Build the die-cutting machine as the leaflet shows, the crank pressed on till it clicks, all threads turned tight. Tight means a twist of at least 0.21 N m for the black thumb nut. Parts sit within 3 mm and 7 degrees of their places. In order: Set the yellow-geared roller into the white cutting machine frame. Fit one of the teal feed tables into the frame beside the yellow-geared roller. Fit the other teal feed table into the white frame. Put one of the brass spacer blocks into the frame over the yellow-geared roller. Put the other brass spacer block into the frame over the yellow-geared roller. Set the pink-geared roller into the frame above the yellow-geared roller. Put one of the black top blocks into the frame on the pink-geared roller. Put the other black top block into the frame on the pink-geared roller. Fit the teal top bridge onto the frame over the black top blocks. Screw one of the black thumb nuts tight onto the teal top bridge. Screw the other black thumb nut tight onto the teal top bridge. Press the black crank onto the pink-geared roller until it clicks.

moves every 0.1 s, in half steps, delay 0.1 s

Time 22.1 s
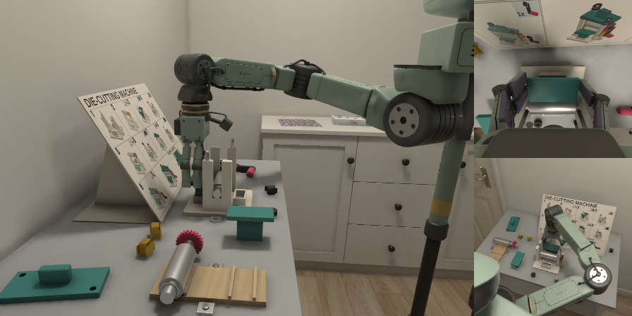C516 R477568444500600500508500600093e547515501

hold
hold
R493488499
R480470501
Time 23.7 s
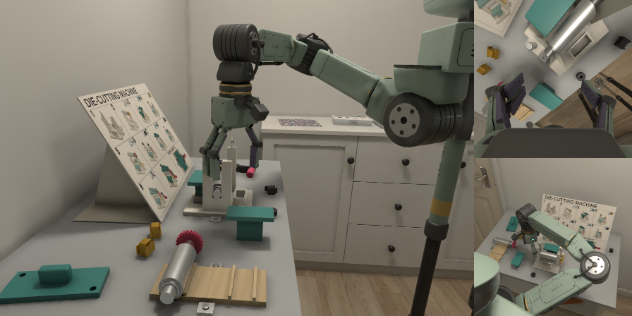C516 R502556416499600501585500552100e546497495

R528508433499572499500e454510470
R519506439499570499517e459504465
R514514448499558499500e464504471
R509526460499540499500e473504476
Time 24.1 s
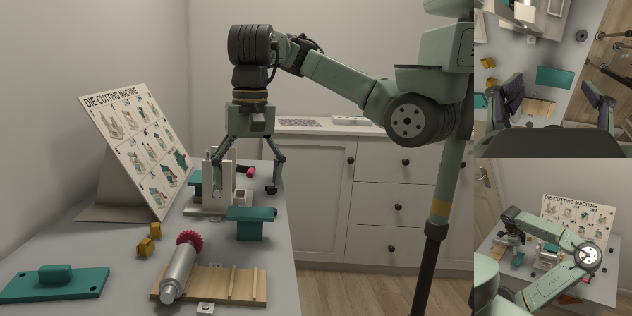C516 R507558403500600501600500504106e537498488

R504530477497520500500
R504528490
R501520496500500500500
R499514499500500500500
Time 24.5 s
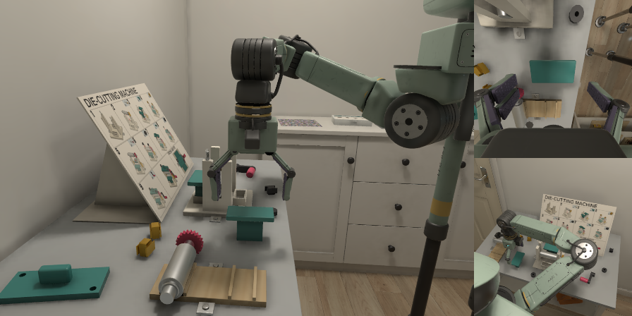C516 R508564399500600500600500495117e534500486

hold
R501502501
hold
hold
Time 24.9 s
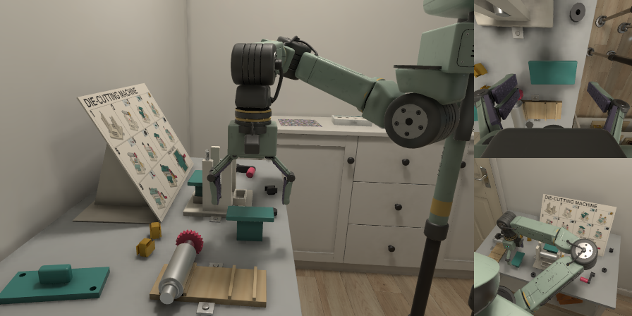C516 R508565399500600500600500495117e534500486

R500502500
R500512500
R500524500
R501526501
R501522501500500500464
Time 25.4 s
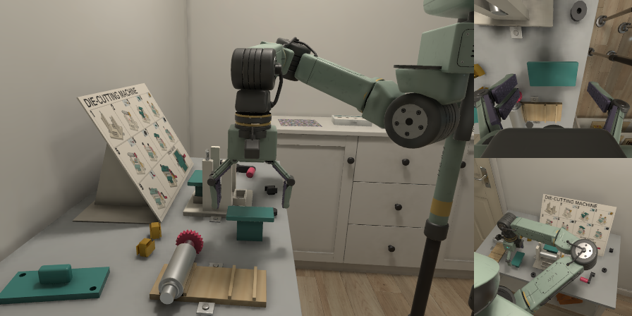C516 R508568399500600500600500495117e533502486

R500516503
R499510501
R500506500
R500502500
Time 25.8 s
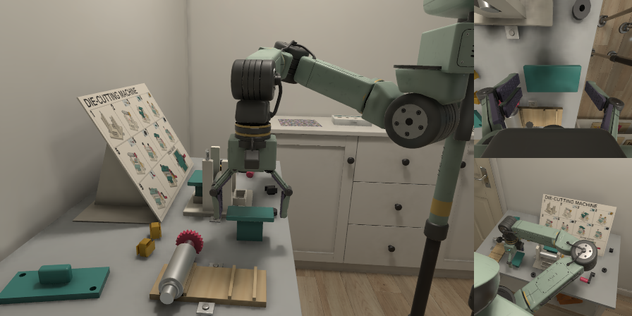C516 R508571400500600500600500495102e533503486

hold
hold
hold
hold
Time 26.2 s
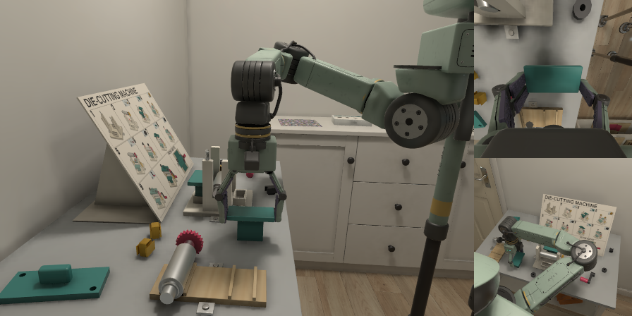C516 R508572400500600500600500495090e533503486

R503478503
R508458510500496500500
R517454526500472500500
R528456541500448500500
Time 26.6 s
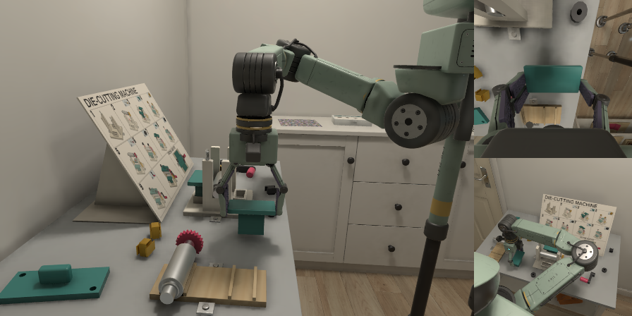C516 R509566401500600500600500499089e537501489

R535456553500436500500
R537454560501432499500
R529454561501432499500
R515454562501434499500
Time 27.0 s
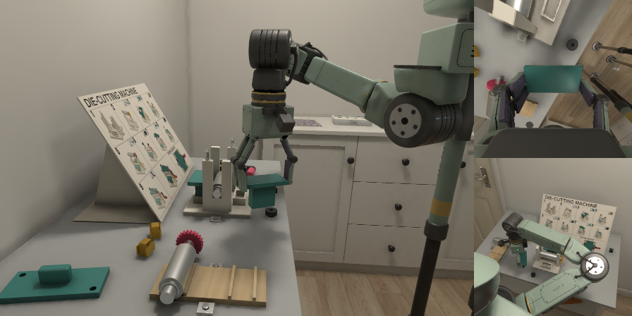C516 R517554415500600499586501552089e548506499

R499454564503434500500e553496531
R485454565503432500500e559464521
R472454567501432499500e555464517
R464462561500434500500e539480511
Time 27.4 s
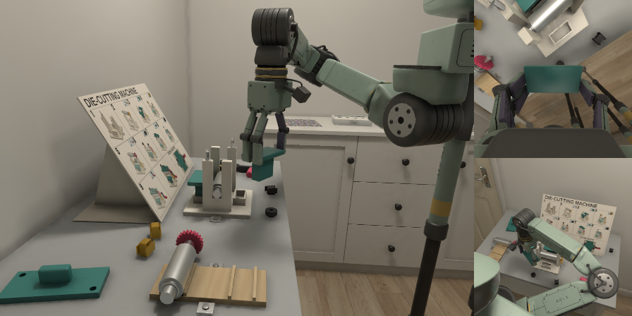C516 R515544429500600500550500587089e560502505

R462478554500432500500e529486507
R468500544501436501500e513506506
R472538537501458501500e505532512
R477576528
